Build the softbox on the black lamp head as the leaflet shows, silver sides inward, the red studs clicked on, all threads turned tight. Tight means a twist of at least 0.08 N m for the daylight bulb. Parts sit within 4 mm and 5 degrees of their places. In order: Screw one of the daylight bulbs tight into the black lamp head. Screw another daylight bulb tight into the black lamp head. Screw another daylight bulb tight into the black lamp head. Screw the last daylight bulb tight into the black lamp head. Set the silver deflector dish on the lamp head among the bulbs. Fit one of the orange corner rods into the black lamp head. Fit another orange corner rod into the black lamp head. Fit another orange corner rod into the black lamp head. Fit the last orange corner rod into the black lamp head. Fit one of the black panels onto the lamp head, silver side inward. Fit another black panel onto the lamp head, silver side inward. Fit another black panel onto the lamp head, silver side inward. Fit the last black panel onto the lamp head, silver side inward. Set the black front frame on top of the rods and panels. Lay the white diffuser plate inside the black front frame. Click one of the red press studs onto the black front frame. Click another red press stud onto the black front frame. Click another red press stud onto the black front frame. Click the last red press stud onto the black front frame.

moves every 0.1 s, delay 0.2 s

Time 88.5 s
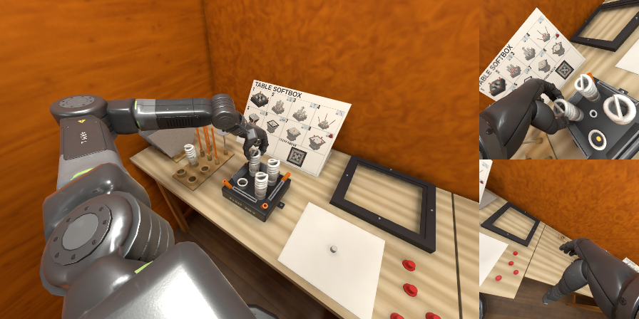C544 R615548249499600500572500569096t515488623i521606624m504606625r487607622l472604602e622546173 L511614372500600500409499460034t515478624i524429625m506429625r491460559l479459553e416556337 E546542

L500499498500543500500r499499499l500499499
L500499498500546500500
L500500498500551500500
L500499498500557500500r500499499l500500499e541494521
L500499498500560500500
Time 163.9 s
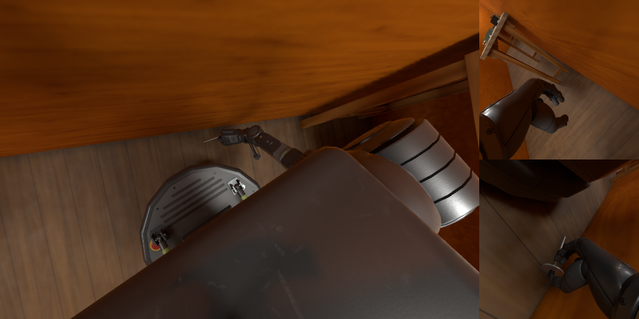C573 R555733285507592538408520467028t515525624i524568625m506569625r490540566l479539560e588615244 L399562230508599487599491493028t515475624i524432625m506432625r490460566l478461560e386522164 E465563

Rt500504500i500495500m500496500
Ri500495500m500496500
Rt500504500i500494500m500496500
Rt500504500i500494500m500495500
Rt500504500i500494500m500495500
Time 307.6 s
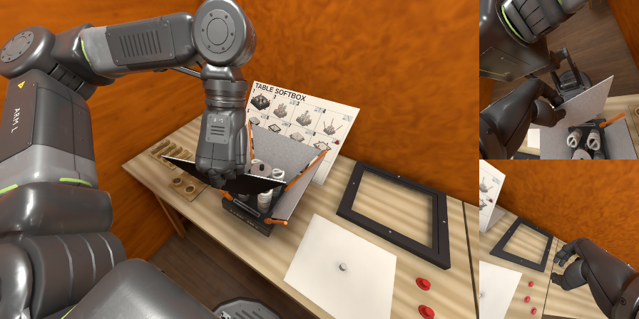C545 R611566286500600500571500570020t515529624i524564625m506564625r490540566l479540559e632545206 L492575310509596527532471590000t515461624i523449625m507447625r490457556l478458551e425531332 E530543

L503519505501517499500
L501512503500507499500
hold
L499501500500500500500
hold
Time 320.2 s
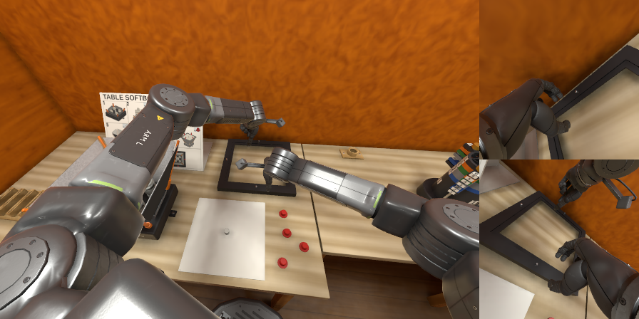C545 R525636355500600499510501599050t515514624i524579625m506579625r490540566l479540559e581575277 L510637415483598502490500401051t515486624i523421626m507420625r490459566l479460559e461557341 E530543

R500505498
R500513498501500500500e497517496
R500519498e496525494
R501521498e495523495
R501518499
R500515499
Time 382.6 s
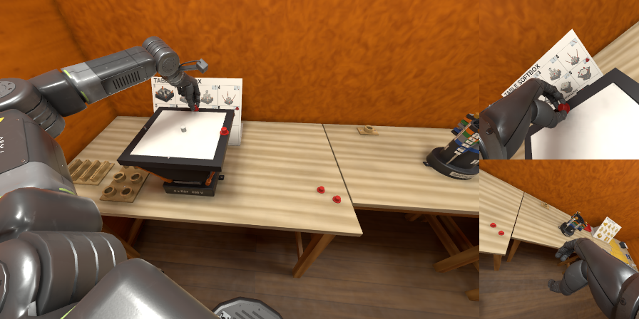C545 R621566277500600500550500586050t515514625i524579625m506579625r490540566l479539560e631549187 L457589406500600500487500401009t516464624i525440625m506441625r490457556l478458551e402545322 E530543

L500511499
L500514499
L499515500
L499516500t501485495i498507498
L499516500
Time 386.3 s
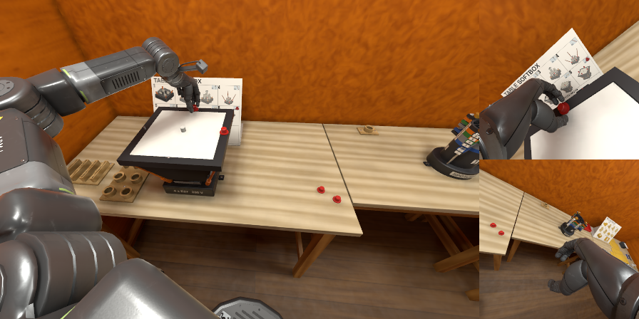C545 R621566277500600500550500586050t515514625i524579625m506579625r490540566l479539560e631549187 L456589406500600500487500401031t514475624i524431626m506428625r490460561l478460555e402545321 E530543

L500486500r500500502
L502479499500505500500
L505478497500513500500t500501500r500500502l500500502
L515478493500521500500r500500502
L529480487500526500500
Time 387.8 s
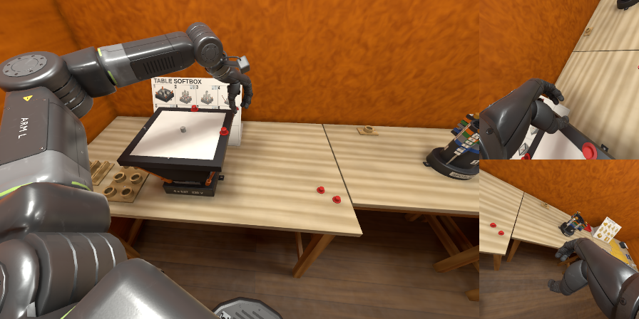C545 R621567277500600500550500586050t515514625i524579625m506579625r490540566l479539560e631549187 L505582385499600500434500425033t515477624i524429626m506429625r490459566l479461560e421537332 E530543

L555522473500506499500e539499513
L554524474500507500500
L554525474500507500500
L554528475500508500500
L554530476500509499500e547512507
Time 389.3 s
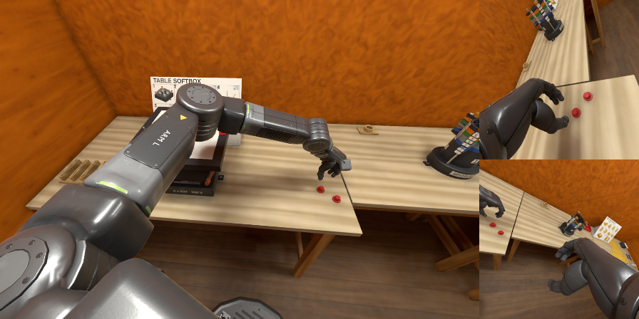C545 R621566277500600500550500586050t515514625i524579625m506579625r490540566l479539560e630549187 L575635354499600500407499462033t515477624i524429626m506429625r490459566l479461560e479560338 E530543

L499505500500500500500
hold
hold
hold
hold
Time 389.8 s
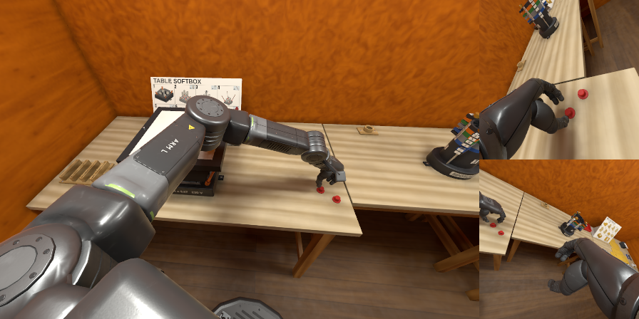C545 R621567277500600500550500586050t515514625i524579625m506579625r490540566l479539560e631549187 L576639354500600500407500463033t515477624i524429626m506429625r490459566l479461560e480562337 E530543

hold
L498499500
L497499500
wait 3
L497504501
L496511501
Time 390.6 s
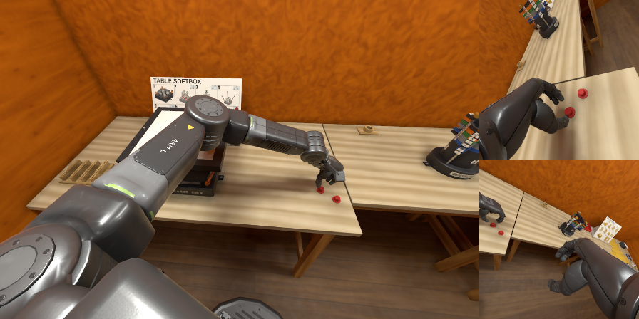C545 R621566277500600500550500586050t515514625i524579625m506579625r490540566l479539560e631549187 L575639354500600500407500463033t515477624i524429626m506429625r490459566l479461560e480562337 E530543

L496516501
L498516500
L499513500
L499510499
L499504499
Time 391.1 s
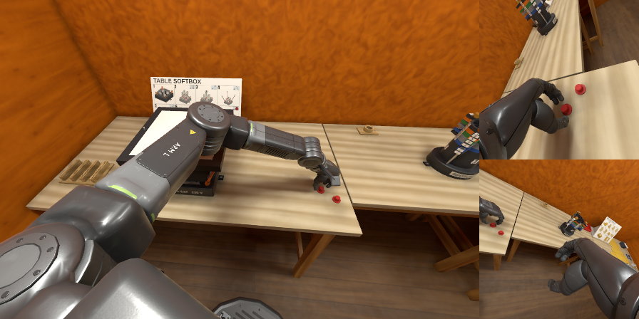C545 R621566277500600500550500586050t515514625i524579625m506579625r490540566l479539560e631549187 L574646355500600500407500462033t515477624i524429626m506429625r490459566l479461560e480567337 E530543

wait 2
Lt500497500i500503500m500503500
Lt500495500i500506500m500505500
Lm500505500
Lt500496500i500506500m500505500
Lt500496500i500506500m500505500
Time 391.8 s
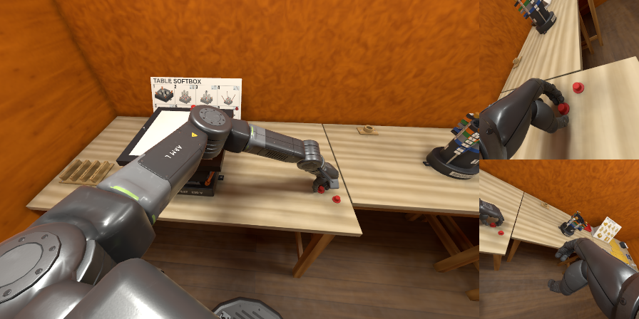C545 R621566277500600500550500586050t515514625i524579625m506579625r490540566l479539560e631549187 L575647355500600500407500463026t515474624i524433626m506433625r490459566l479461560e480568337 E530543

Lt500496500i500506500m500505500
Lt500496500i500506500m500505500
Lt500496500i500506500m500505500
Lt499500500i500503500m500505500
Li500501499m500506500
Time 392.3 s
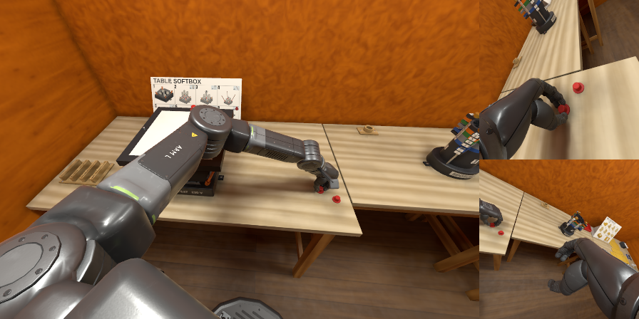C545 R621566277500600500550500586050t515514625i524579625m506579625r490540566l479539560e631549187 L575647355500600500407500463013t515469625i524441626m506440626r490459566l479461560e480567337 E530543

Lt500495499i499504499m500502499
Lt501488497i499506498m500502498r500500498l500500498
Lr500500497l501500497
Lt501490497
Lt502490497m499504498r500500497l501499497
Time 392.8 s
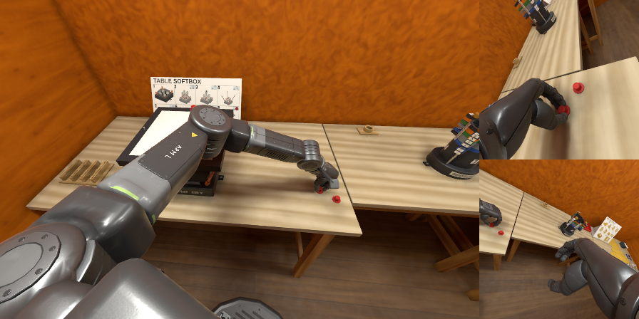C545 R621566277500600500550500586050t515514625i524579625m506579625r490540566l479539560e631549187 L575647355500600500407500463011t515468624i524443626m507442625r490459564l479461558e480567337 E530543

L499497500t502489497i499506498m499505498r500500497
L499495500l500500498
L499488500i498507498r500500497l500500498
L498479499t502489497l500500498e497487503
L495463499e491475505
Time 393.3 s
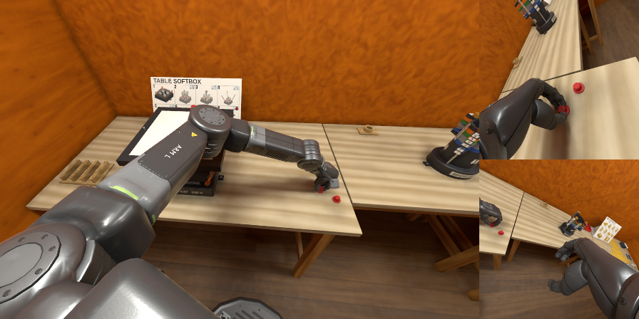C545 R621567277500600500550500586050t515514625i524579625m506579625r490540566l479539560e631549187 L574646355500600500407500462010t515468624i524443626m506443625r490460561l479460555e480567337 E530543

L490449499r499499498l500499498e484466506
L481439498t501488497i499508497
L472437496r500499498
L464441496t501486496i498509497m500505498r500499498l500499499
L458444496t502485495m500506497l500499499e454466503
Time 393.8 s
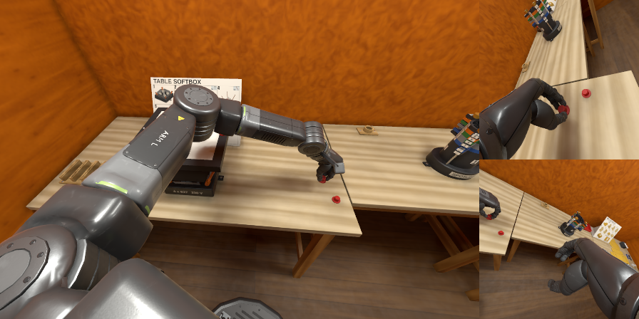C545 R621567278500600500550500586050t515514625i524579625m506579625r490540566l479539560e630549187 L568622354500600501407500462010t515468624i524444626m506443625r490459557l479459552e470552340 E530543

L453448495r500499499
L450451494i498509496r500499499
L448452494i498510496
L446454494
L445455494e446485485
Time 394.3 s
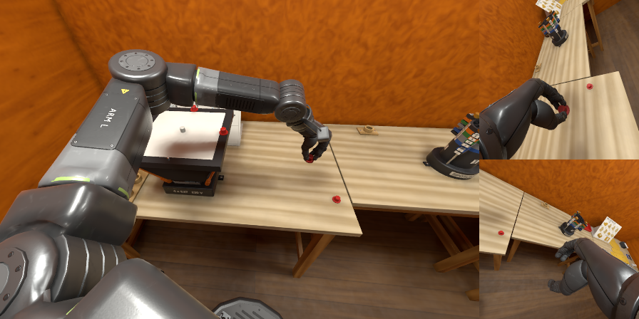C545 R621567277500600500550500586050t515514625i524579625m506579625r490540566l479539560e631549187 L546596352500600501407501462009t515467624i524443626m506443625r490457556l478458551e445538339 E530543

L445457494
L444458494
L443459494
L441460494
L440463494
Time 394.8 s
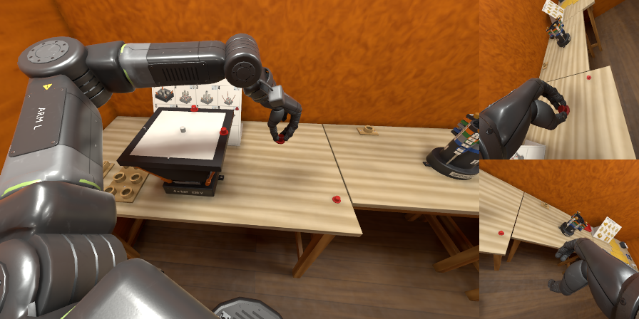C545 R621567277500600500550500586050t515514625i524579625m506579625r490540566l479539560e631549187 L522577349500600501407501462009t515467624i524443626m506443625r490457556l478458551e418534330 E530543

L438467493
L436473493
L434480493
L432487494
L431496493
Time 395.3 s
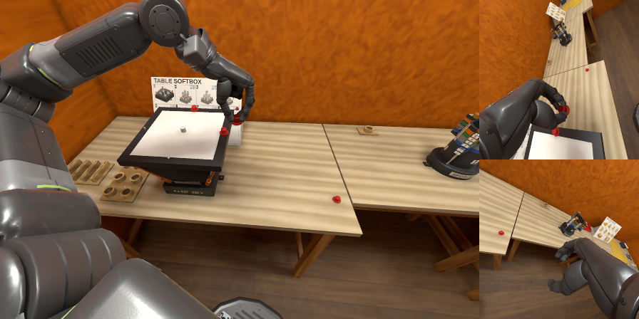C545 R621566278500600500550500586050t515514625i524579625m506579625r490540566l479539560e631549187 L492561345501600501407501462009t515467624i524443626m506443625r490457556l478458551e397542316 E530543

L431504493
L436516494
L443526495e478539461
L459536496e484536465
L476539498e489529471
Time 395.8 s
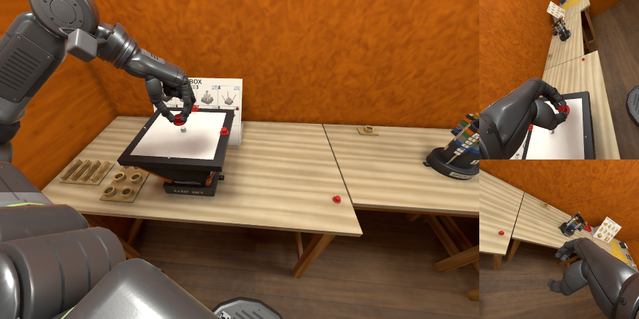C545 R621566278500600500550500586050t515514625i524579625m506579625r490540566l479539560e632550187 L459562342501600501407501462009t515467624i524443626m506443625r490457556l478458551e382560298 E530543

L490532500t503486496i498510496m500505498e495518482
L497523501e497510489
L501510501
hold
hold
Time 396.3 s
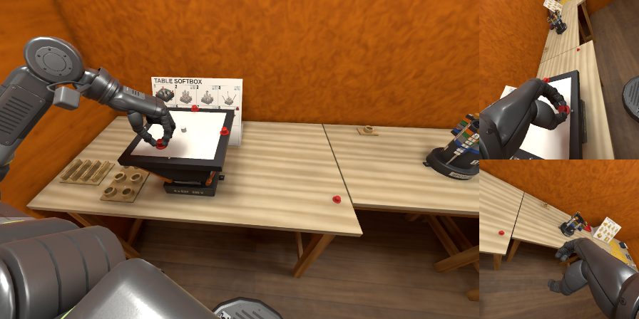C545 R621566277500600500550500586050t515514625i524579625m506579625r490540566l479539560e632549187 L450578341500600500407500463009t515468624i524444626m506443625r490457556l478458551e379569288 E530543

hold
hold
hold
L501500500
L502500501
L503500501
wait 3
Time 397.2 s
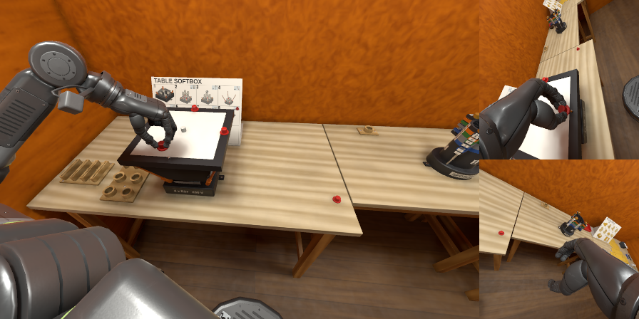C545 R621566278500600500550500586050t515514625i524579625m506579625r490540566l479539560e631549187 L450578341500600500407500462009t515468624i525444626m506443625r490457556l478458551e379568289 E530543

L502508501
L504516501
L504520501
L503518501
L502515500
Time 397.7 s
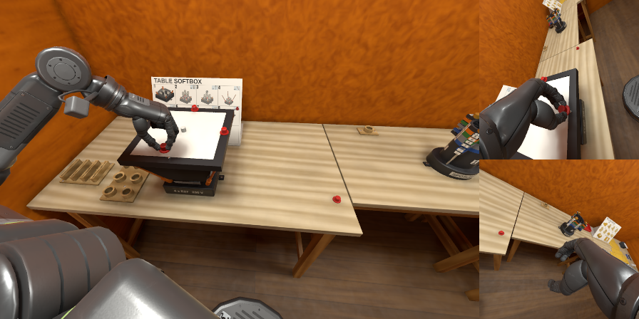C545 R621566278500600500550500586050t515514625i524579625m506579625r490540566l479539560e631549187 L451583341500600500407500463009t515468624i525444626m506443625r490457556l478458551e379569287 E530543

L501511500
L501508500
L501507501t503486496i497511496m500504498
hold
L500506501
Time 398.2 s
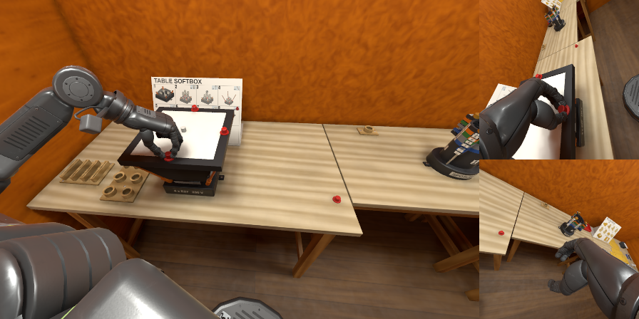C545 R621566278500600500550500586050t515514625i524579625m506579625r490540566l479539560e631549187 L452588341500600501407500462009t515468624i524444625m506443625r490457556l478458551e378570285 E530543

hold
hold
hold
L500505501
L500509501
L500512501
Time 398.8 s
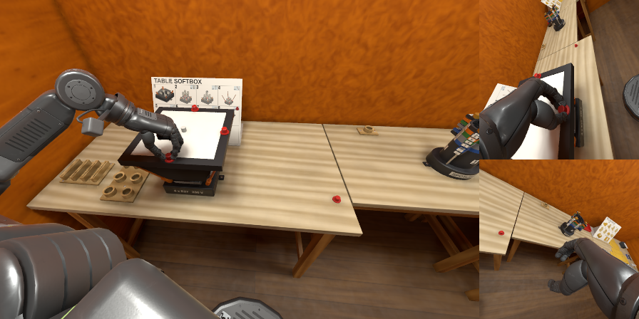C545 R621566278500600500550500586050t515514625i524579625m506579625r490540566l479539560e631549187 L452589341500600501407501462009t515468624i524444625m506443625r490457556l478458551e378570285 E530543

L500514501t501485495i498507497m499506497e501506498
L500515501e500506497
L499517502
hold
L498515502
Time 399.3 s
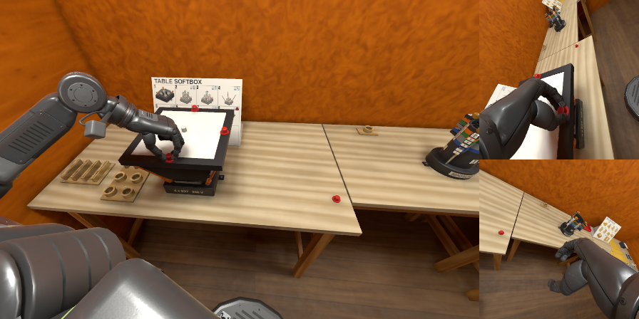C545 R621566278500600501550500586050t515514625i524579625m506579625r490540566l479539560e631550189 L452590342501600502407502462010t514470624i523446624m506446624r490457556l478458551e378571285 E530543

L498511502
L498506501
L498501501
L498497501
L499495501
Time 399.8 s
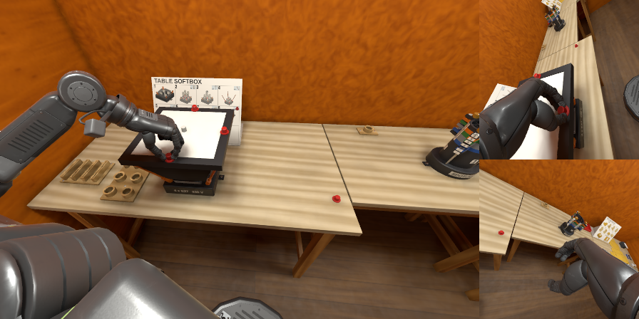C545 R621566278500600500550500586050t515514625i524579625m506579625r490540566l479539560e631549188 L452589341500600500407500462009t514469624i523445625m505444624r490457556l478458551e378571285 E530543

L500494500
hold
hold
hold
hold
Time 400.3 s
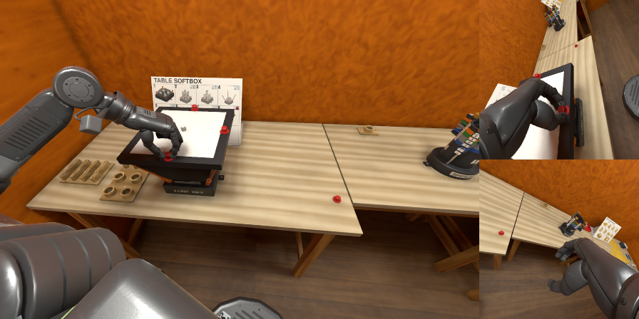C545 R621566277500600500550500586050t515514625i524579625m506579625r490540566l479539560e631549187 L451588341500600500407500463009t514468624i524444625m505444624r490457556l478458551e378570285 E530543

hold
L501499500
L502501500
L502502500
L501503500
L501502500
Lt502486496i498508497m500507497
hold
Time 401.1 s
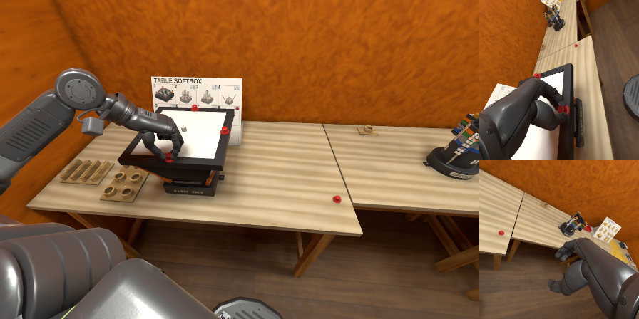C545 R621566277500600500550500586050t515514625i524579625m506579625r490540566l479539560e631549187 L452589341500600500407500463009t514469624i523444625m506444624r490457556l478458551e378570285 E530543

hold
L500500500t501493499i499504499m500503499
Lt500499500i501500500m500499500
Lt500501500i500499500
L501501500t500501500i500498500m500498500
Lt500502500i500498500m500498500
Lt500503500i500497500m500497500
Lt501508499i500489500m500489500r500500503l501502502
Lt501506500m500487500r500501503l501503503
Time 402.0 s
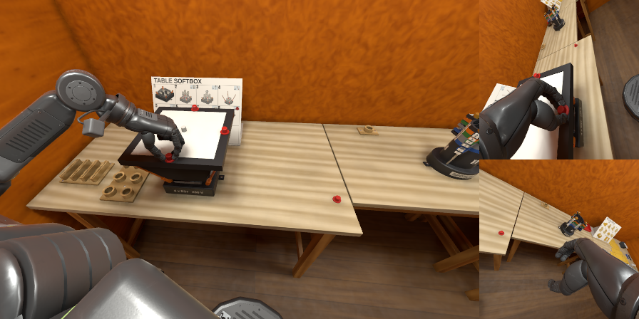C545 R621566277500600500550500586050t515514625i524579625m506579625r490540566l479539560e631549187 L452589341500600500407500463015t514472625i524441625m506441624r490457556l478458551e378570285 E530543

Lt501502500m501487501r500502507l500502505
Lm501496501r500501504
Lm501501501
L500494501t500501500i500498500m500501500r500500502l501500502
L500486501
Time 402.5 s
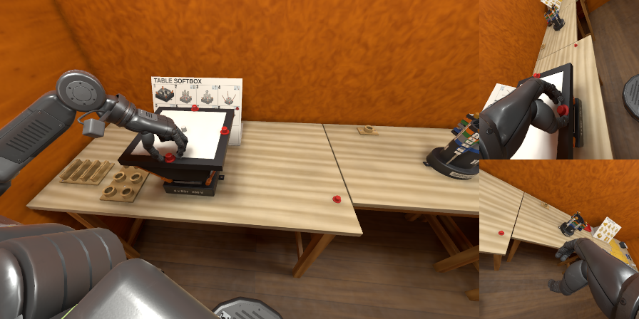C545 R621566277500600500550500586050t515514625i524579625m506579625r490540566l479539560e631549187 L452590341500600500407500463031t515476624i524431625m507429626r490459562l478461556e378570285 E530543

L503473501r500500502
L507463500500498500500r500500502l500500502
L518457500500497500500
L532457501500495500500r500500502
L548464502500494500500r500501501
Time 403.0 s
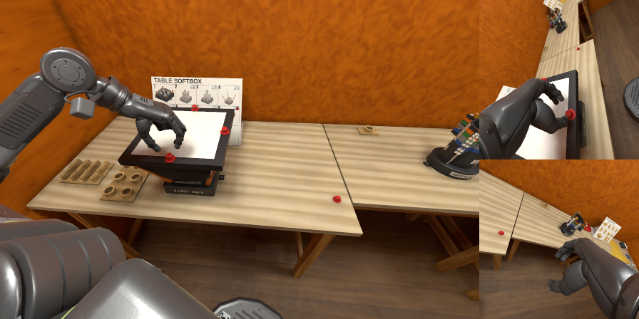C545 R621566277500600500550500586050t515514625i524579625m506579625r490540566l479539560e632549187 L455576341500600500408500460033t515477624i524429625m506429625r490459565l479461559e380565291 E530543

L559474502500494500500
L564485502499494500500
L566492502500494500500e534459539
L566499501500494500500e538460536
L566504501500494499500e542462533
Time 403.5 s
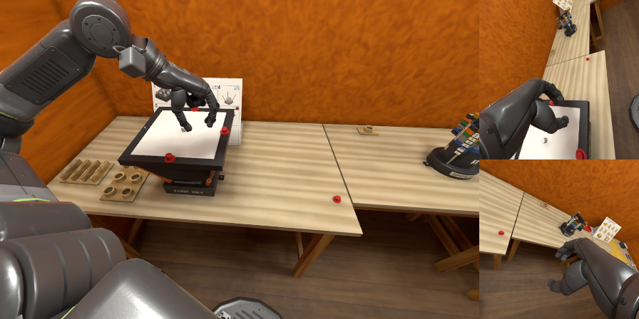C545 R621566277500600500550500586050t515514625i524579625m506579625r490540566l479539560e631549187 L486564342499600500413499450033t515477624i524429625m506429625r490460566l479461559e392547312 E530543

L565511501500494499500
L564517501500494499500
L562523501501494499500
L560527502501494499500e556484524
L558530502500494500500e559488521
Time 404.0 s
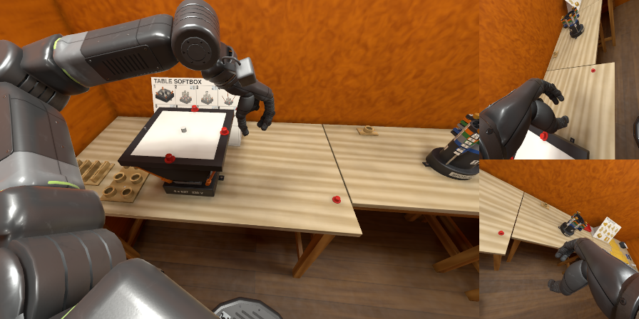C545 R621567278500600500550500586050t515514625i524579625m506579625r490540566l479539560e631549187 L518572342500600500419500442033t515477624i524429625m506429625r490460566l479461559e416532328 E530543

L557531502500494500500e560493518
L556534501500494499500e561499515
L556535501501494499500e562504512
L554536502501494499500
L553536502501494499500
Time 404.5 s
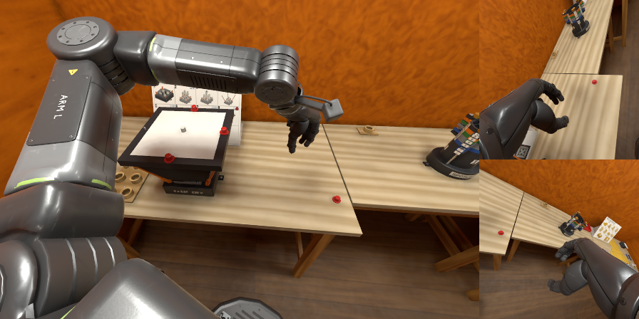C545 R621567278500600500550500586050t515514625i524579625m506579625r490540566l479539560e631549187 L547588343499600500425499434033t515477624i524429625m506429625r490460566l479461559e446529337 E530543

L552538503501494499500
L551539503501495500500
L549542503500495500500e558525493
Re500499498 L546545502500495499500e554528490
L540549503501495499500e546532488
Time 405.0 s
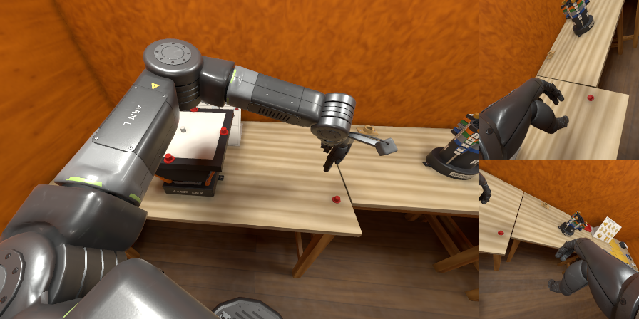C545 R621567278500600500550500586050t515514625i524579625m506579625r490540566l479539560e631550187 L573608343499600499431499428033t515477624i524429625m506429625r490460566l479461559e477539337 E530543

L533554502501496500500e541539487
L524553503501496500500e532538487
L514548503501497499500e523533489
L505539503
L500527502
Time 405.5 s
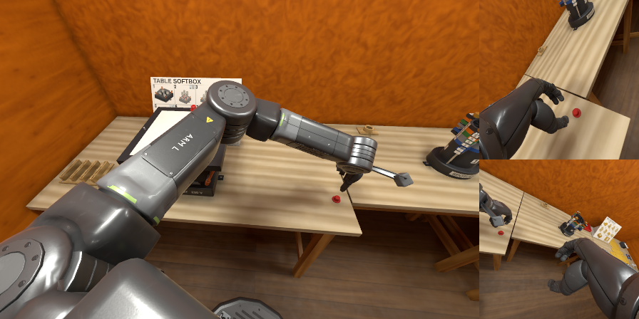C545 R621567278500600500550500586050t515514625i524579625m506579625r490540566l479539560e630549187 L587631343500600499435499424033t515477624i524429625m506429625r490460566l479461559e495555331 E530543

L498515502501499500500
L498506501
hold
hold
hold
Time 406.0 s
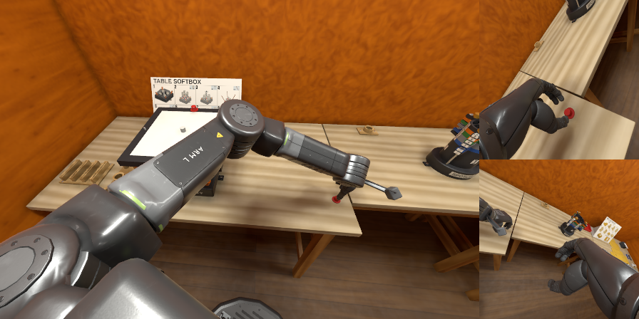C545 R621567278500600500550500586050t515514625i524579625m506579625r490540566l479539560e630549187 L587639344500600500436500423033t515477624i524429625m506429625r490460566l479461559e497561329 E530543

hold
hold
hold
L497498499
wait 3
L497505501
L496511501
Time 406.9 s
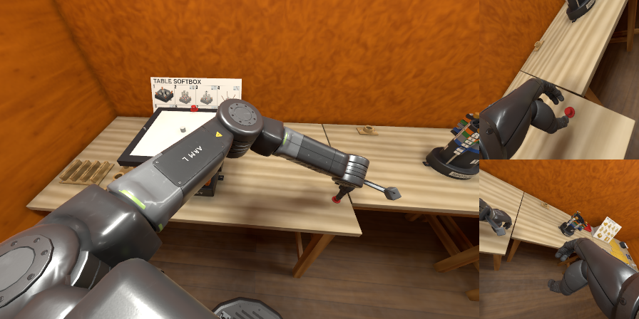C545 R621567278500600500550500586050t515514625i524579625m506579625r490540566l479539560e630549187 L587639344500600500436500423033t515477624i524429625m506429625r490460566l479461559e497561330 E530543

L496516501
L498515500
L499513499
L499509499
L499505500
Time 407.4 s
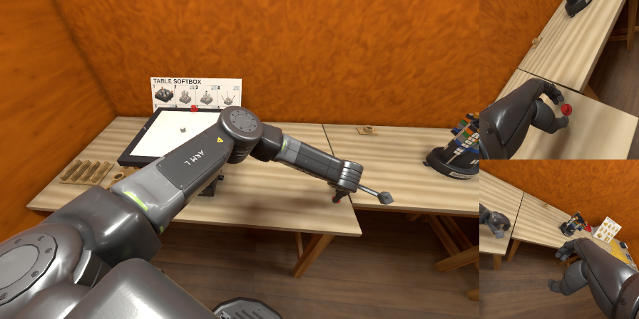C545 R621567278500600500550500586050t515514625i524579625m506579625r490540566l479539560e630549187 L586646344500600500436500423033t515477624i524429625m506429625r490460566l479461559e497565329 E530543

hold
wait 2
Lt500495500i500505500m500505500
hold
Lt500495500i500505500m500505500
Lt500496500i500505500m500505500
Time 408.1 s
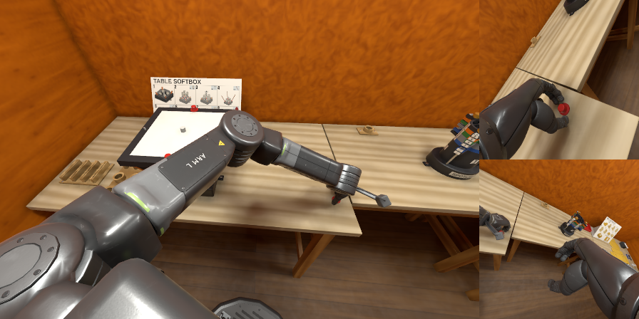C545 R621567278500600500550500586050t515514625i524579625m506579625r490540566l479539560e630549187 L586647344500600500436500423026t515474624i524433625m506432625r490460566l479461559e497566329 E530543

Lt500496500i500505500m500505500
Lt500496500i500505500m500505500
Lt500496500i500505500m500505500
Lt500496500i500505500m500505500
Lt500501500i500501500m500505500
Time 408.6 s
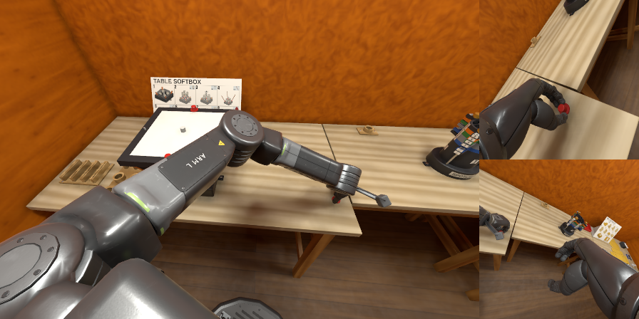C545 R621567278500600500550500586050t515514625i524579625m506579625r490540566l479539560e630549187 L586647344500600500436500423015t515469624i524439626m506439625r490460566l479461559e497566329 E530543

Lm500505500
Lt501493498i499504499m500502499
Lt501486496i499507498m500502498r500500498l500499498
Lt501488497i499505498m500501498r500500497l501500497
Lt501489497i499506498m500503498l501499497
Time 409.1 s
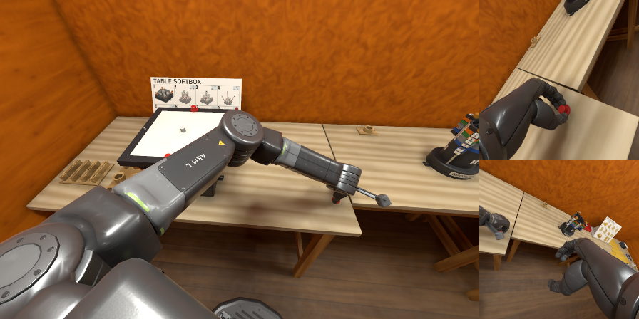C545 R621567278500600500550500586050t515514625i524579625m506579625r490540566l479539560e630549187 L586647344500600500436500423012t515469625i524441626m506443626r490460566l479461559e497566329 E530543

Lm500504498r500500497l501499498
Lr500500497l500500498
L498498500l500500498
L498496500m499504498r500500497l500500498e501495500
L499491500
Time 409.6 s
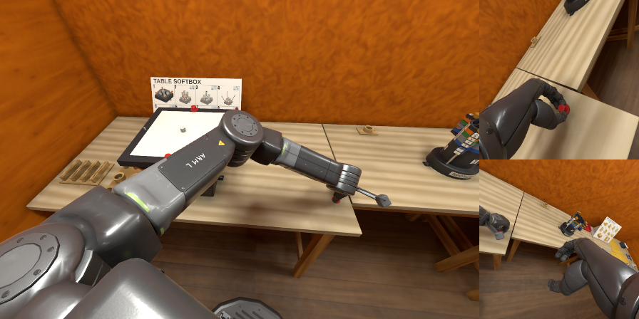C545 R621567278500600500550500586050t515514625i524579625m506579625r490540566l479539560e630549187 L586647344500600500436500423010t515467624i524441626m507442625r491460561l479460555e497566329 E530543

L499485499r500499497l500499498
L496473500
L491457502e488472509
L483446503t502489497i499507498r499499499l500499498e480463512
L473441505t502488497e470459514
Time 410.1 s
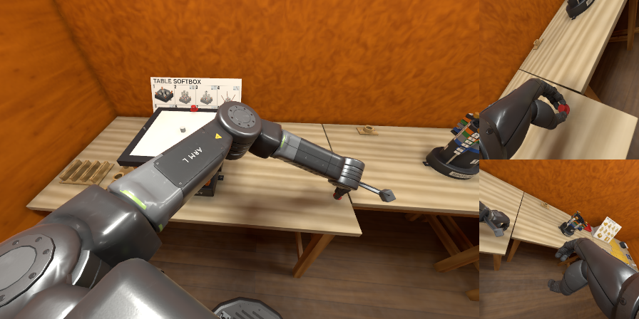C545 R621567278500600500550500586050t515514625i524579625m506579625r490540566l479539560e630549187 L584637345500600501436500423010t515467624i524441626m506442625r491459557l479459552e494559331 E530543

L463443506499500500500t502487496i498508497m500505498r499499499e462461514
L456447508t502486496i498509497r500499499
L451452509r500498499
L447457511
L444460511e442476504
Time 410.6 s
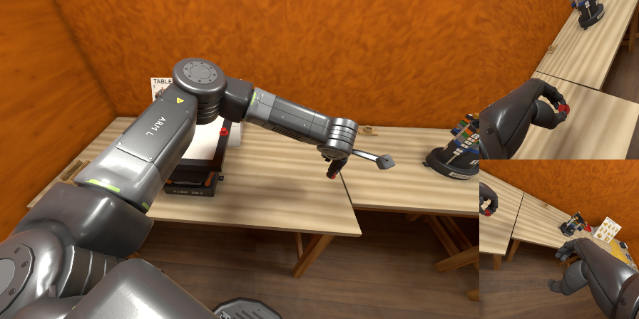C545 R621567278500600500550500586050t515514625i524579625m506579625r490540566l479539560e631549187 L564609349501600500436501423009t515466624i524441626m506443625r490457556l478458551e474541338 E530543

L443462511e440479500
L442462511e441483496
L442462511e440486492
L441464511e440490488
L441464512e440495485
